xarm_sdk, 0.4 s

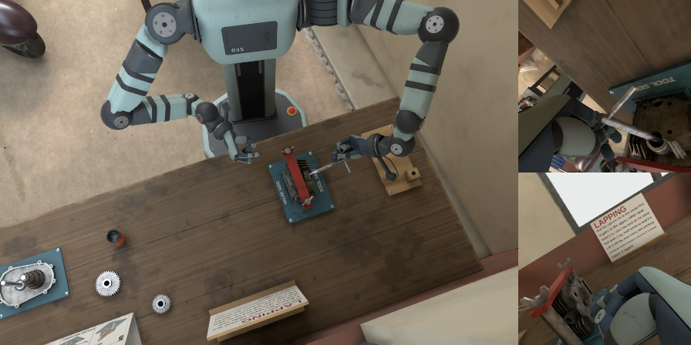R 378 -15 101, 28 95 -17, 96 -29 -1, 0, tips 17 37 67, 15 40 104, 5 37 62, -8 34 55. L 434 195 139, 18 -94 -29, 71 -8 70, 0, tips 13 -52 97, 19 -36 103, 4 -26 96, -9 -37 47. Base. Camera 834 -45 1335, -31 2 -95, 13 99 -2
right.set_servo_cartesian([377.7, -15.2, 100.6, -175.3, -80.3, 68.7])
right.set_gripper_position(0)
right.move_thumb(17.4, 37.2, 67.3)
right.move_index(14.7, 40.1, 104.2)
right.move_middle(5.1, 36.8, 62.1)
right.move_ring(-8.1, 34.1, 55.3)
left.set_servo_cartesian([433.6, 195.0, 138.9, 112.2, 40.7, 25.9])
left.set_gripper_position(0)
left.move_thumb(12.6, -51.8, 96.9)
left.move_index(18.6, -36.3, 103.0)
left.move_middle(3.7, -25.5, 95.5)
left.move_ring(-8.6, -36.6, 46.8)
base.move(0.0, 0.0, 0.0)

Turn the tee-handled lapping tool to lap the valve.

right.set_servo_cartesian([377.6, -14.2, 100.8, -175.4, -80.2, 68.8])
right.move_thumb(17.8, 37.0, 67.5)
right.move_index(14.9, 39.5, 104.0)
right.move_middle(5.2, 36.8, 62.0)
right.move_ring(-8.1, 34.1, 55.2)
left.set_servo_cartesian([425.9, 205.4, 120.1, 107.7, -12.0, 7.7])
left.move_thumb(19.6, -71.6, 81.9)
left.move_index(13.5, -20.9, 93.0)
left.move_middle(3.3, -23.4, 93.8)
left.move_ring(-8.5, -36.3, 46.7)
base.move(-0.1, -0.1, 0.0)
